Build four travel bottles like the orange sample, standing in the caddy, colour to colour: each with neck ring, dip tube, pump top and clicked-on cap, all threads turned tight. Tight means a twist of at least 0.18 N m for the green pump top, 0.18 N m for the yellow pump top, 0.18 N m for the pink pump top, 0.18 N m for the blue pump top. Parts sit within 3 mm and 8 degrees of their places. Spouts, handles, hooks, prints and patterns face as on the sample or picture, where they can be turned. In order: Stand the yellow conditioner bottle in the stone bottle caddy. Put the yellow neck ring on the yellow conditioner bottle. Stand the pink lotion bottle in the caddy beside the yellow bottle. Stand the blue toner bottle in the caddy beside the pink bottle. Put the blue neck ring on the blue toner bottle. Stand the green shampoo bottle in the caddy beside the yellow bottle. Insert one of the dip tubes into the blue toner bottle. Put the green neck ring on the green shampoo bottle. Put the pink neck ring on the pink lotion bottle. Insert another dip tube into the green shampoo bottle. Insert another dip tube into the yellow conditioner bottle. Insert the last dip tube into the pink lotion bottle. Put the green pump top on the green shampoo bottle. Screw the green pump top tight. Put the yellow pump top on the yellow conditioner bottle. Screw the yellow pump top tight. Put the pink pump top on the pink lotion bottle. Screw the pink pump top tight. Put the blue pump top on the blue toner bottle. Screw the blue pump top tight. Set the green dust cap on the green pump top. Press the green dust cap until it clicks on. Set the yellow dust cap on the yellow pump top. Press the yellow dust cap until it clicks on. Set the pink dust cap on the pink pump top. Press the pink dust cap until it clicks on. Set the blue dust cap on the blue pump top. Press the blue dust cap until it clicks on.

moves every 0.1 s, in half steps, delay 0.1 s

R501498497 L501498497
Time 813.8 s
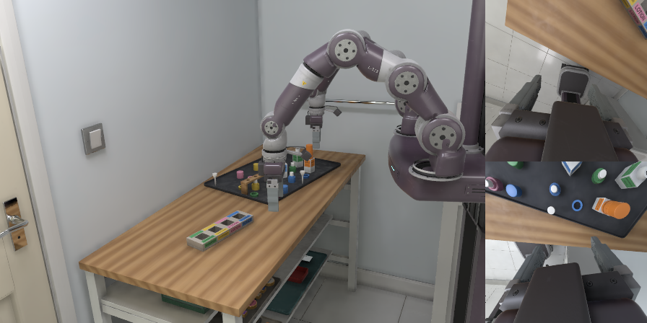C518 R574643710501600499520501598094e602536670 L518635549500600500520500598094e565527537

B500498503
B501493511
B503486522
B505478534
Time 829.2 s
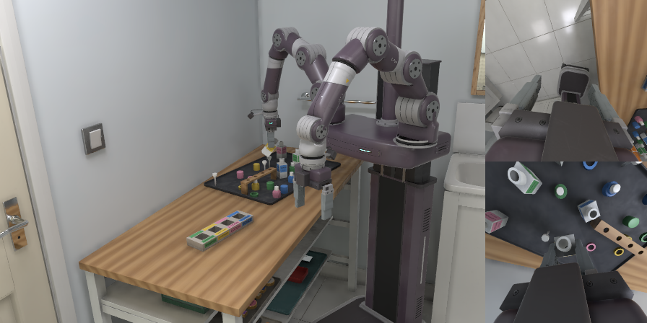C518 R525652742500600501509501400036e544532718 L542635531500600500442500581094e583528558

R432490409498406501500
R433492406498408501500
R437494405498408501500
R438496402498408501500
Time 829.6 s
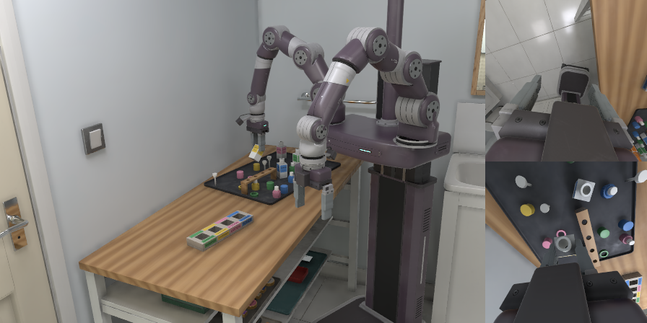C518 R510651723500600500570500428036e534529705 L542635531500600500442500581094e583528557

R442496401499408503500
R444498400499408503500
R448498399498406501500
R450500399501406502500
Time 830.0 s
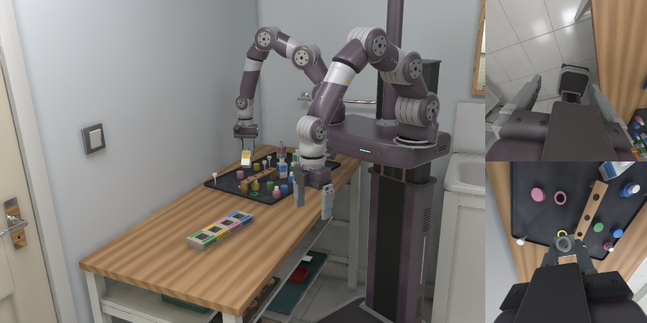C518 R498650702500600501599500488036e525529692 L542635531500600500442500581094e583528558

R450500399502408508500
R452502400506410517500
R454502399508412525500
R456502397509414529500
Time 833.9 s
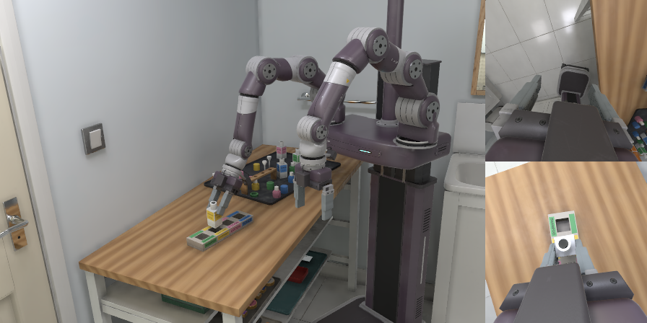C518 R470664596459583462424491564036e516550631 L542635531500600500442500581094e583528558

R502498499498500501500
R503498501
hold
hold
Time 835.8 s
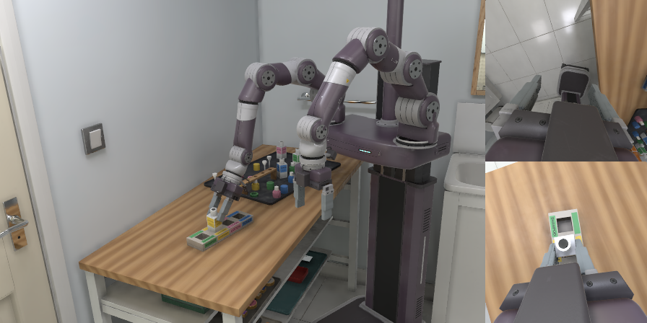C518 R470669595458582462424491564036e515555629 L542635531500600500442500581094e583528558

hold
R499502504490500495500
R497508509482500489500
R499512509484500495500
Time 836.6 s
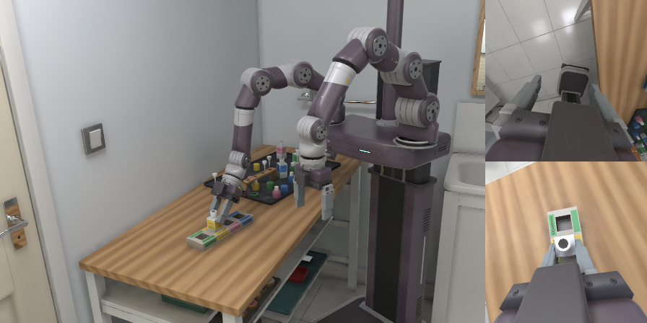C518 R470672596460578452424500565037e511560633 L542635531500600500442500581094e583528558

hold
hold
hold
hold
R503482501
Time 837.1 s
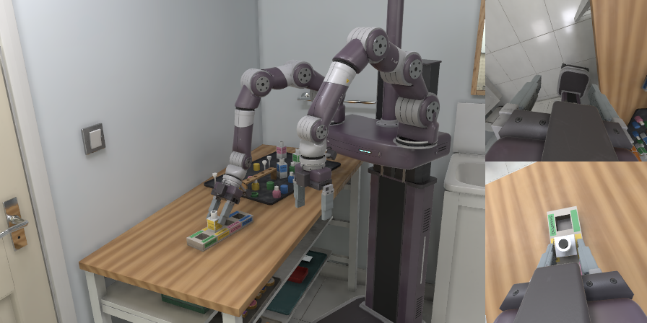C518 R470673597459577452424500565044e511561634 L542635531500600500442500581094e583528558

R503464501
R503442501
R501428508505498503500
R485434549530492515500
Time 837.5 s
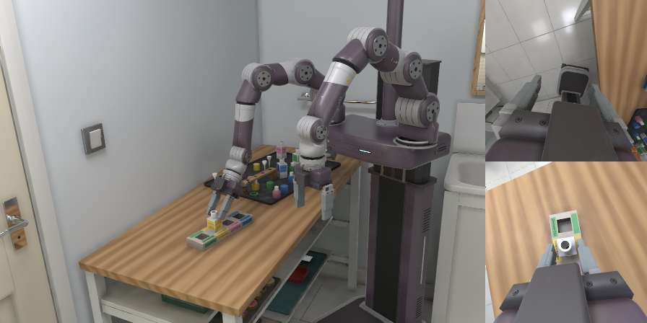C518 R470666597459577452424500565044e513555634 L542635531500600500442500581094e583528558

R471452592552484525508
R479474602557478513500
R488490590551478494500
R490498585548478484500
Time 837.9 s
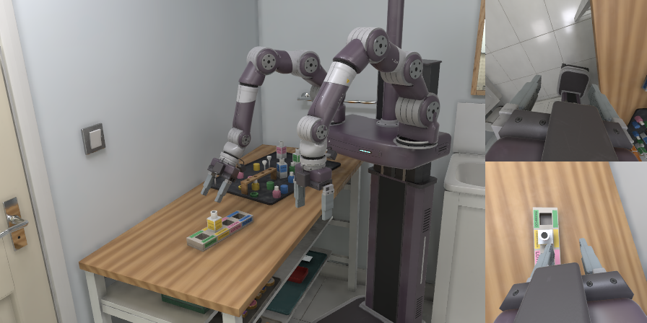C518 R466656612454584471419474552052e517543640 L543635531500600500442500581094e583528558

R494500584542474480500e498500532 Le497500499
R502500583533470472500e490504539
R505500587527468466500e481506540
R510502600524462465500e473512547
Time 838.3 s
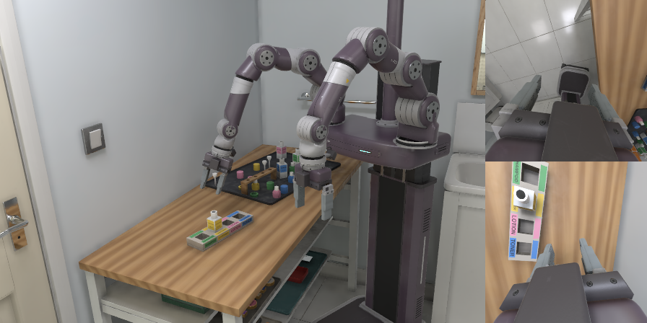C518 R465656631475596491406477524052e515541649 L542635531500600500442500581094e583527558

R518506618522452463500
R526510630517446469500
R530512631510442484500
R539516626504442494500
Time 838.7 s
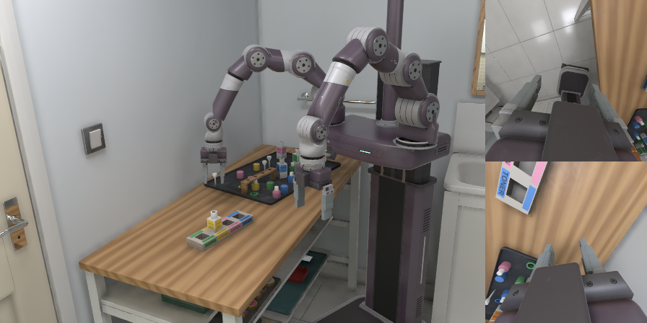C518 R468657652497600499400497493052e511543658 L542635531500600500442500581094e583528558

R549520623504444499500
R557526616503446501500
R562530612503446501500
R565536601504450499500
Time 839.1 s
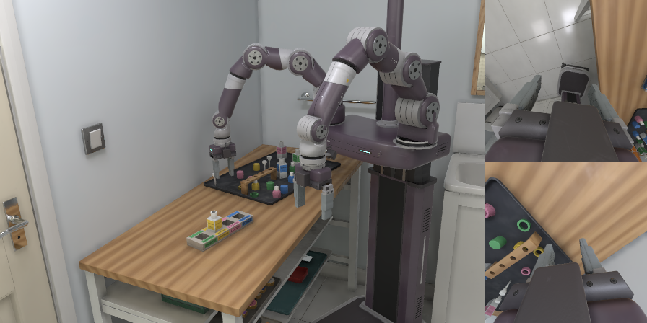C518 R479662680499600499414499449052e513543678 L542635531500600500442500581094e583528558

R562540585504458499500
R551542565502468499500
R540542546502478499500
R526536527503486501500
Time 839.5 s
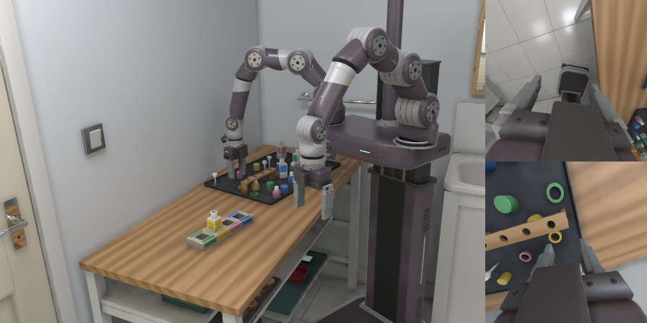C518 R489670695500600499430500429052e514547687 L542635531500600500442500581094e583528558

R517526513
R508514504
R503504501500498500500
hold
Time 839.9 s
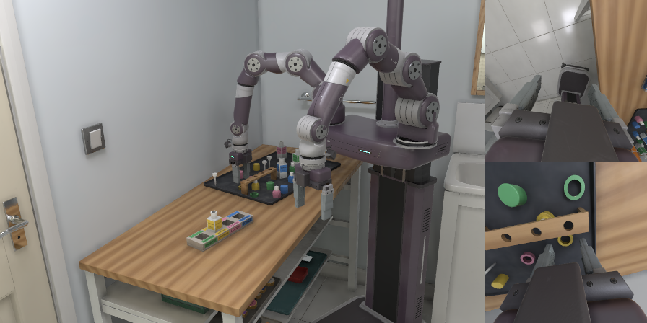C518 R493676699500600500435500424052e514552691 L542635531500600500442500581094e583528558

hold
hold
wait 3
R504512501
R504526501
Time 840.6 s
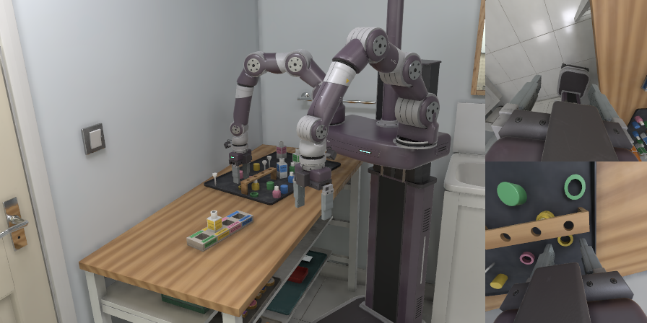C518 R492676699500600500435500424052e514552691 L542635531500600500442500581094e583528558

R504532501
R504530499
R506520498
R502510499
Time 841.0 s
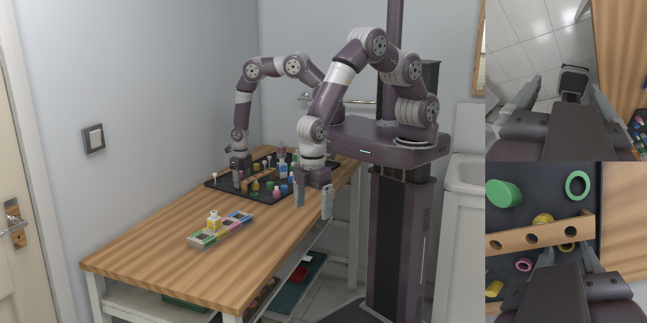C518 R493683699500600500435500424052e512558692 L542635531500600500442500581094e583528558

hold
hold
R504496499500500500477
R504498499
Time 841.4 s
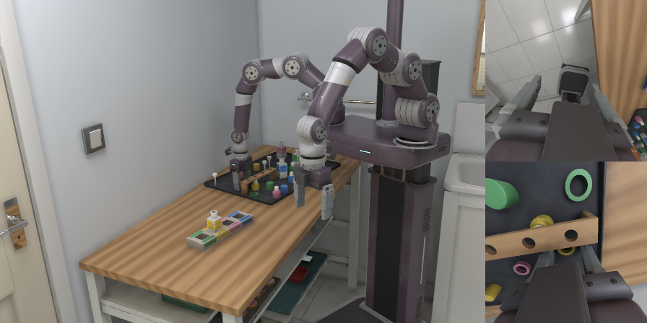C518 R493684699500600500435500424052e512559692 L542635531500600500442500581094e583528558

hold
hold
R503500501500500500494
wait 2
R502484499
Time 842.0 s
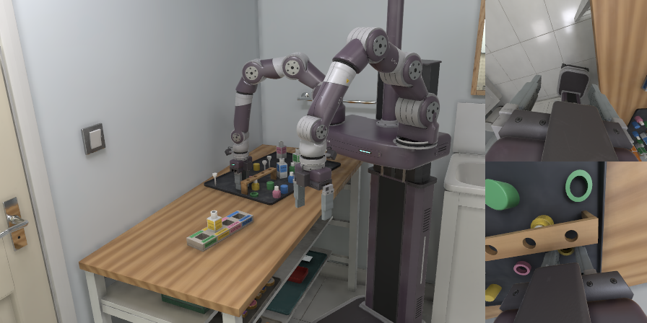C518 R493684699500600500435500424033e512559692 L542635531500600500442500581094e583528558

R502466499
R502444499
R502426493500504500500
R497416465500518500500
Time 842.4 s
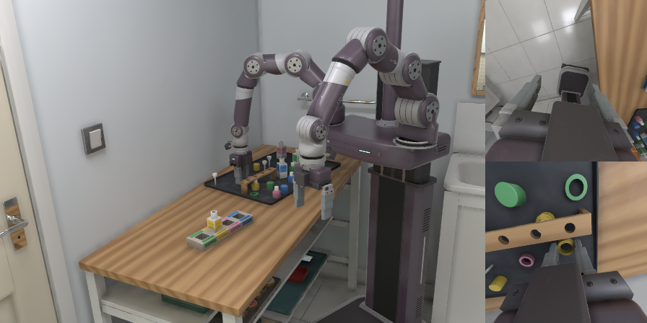C518 R493674699500600500434500424033e515550690 L542635531500600500442500581094e583528558

R490416432500536500500
R483430403497550499500
R478448387497558499500
R478462381497560499500
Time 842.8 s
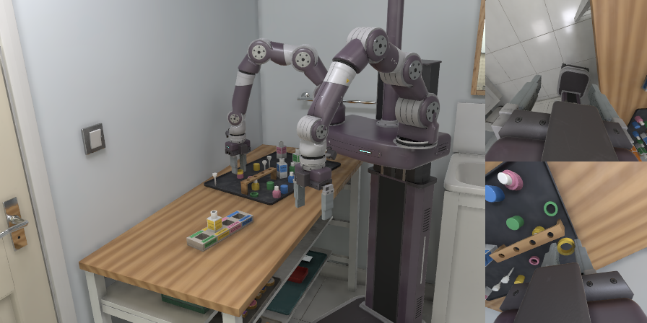C518 R490660684500600501416500445033e517539680 L542635531500600500442500581094e583528558

R479468378498562501500
R478472377496564501500
R478478375496564501500
R477482373496564501500
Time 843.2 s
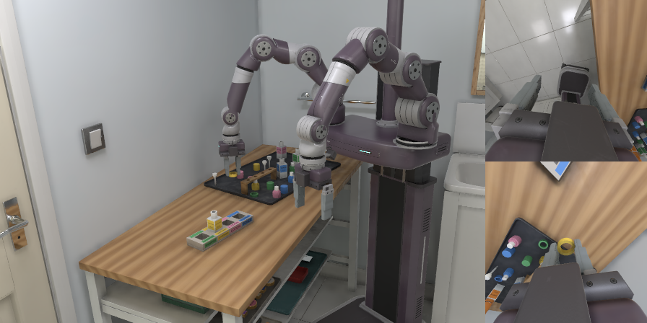C518 R484654659499600501401500488033e518535663 L542635531500600500442500581094e583528558

R477484373495564504500
R475488373492566507500
R473490374489566510500
R473494372487564511500
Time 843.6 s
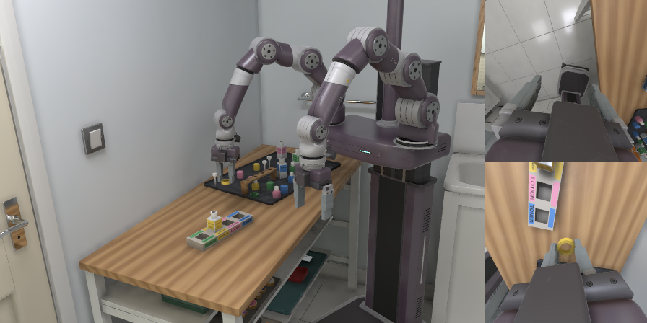C518 R479651632496600500406496535033e519536648 L542635531500600500442500581094e583528558

R475498373484562509500
R479504385485558507500
R480508401487550504500
R485514423488540502500
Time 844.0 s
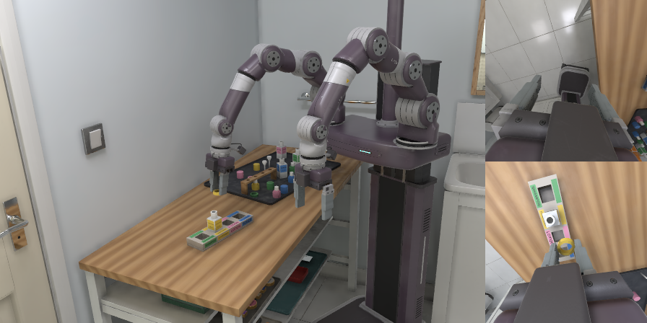C518 R473652608489599495430496571033e520541635 L542635531500600500442500581094e583528558

R489516440492530501500
R494516464496518499500
R499514484496508499500
hold
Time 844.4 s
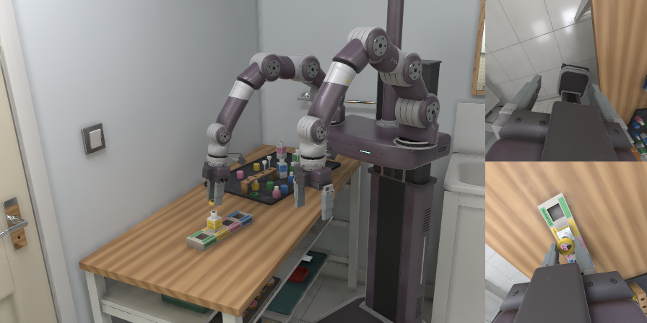C518 R471655597488599493444499583033e519547628 L542635531500600500442500581094e583527558

R502502499500502500500
hold
hold
hold
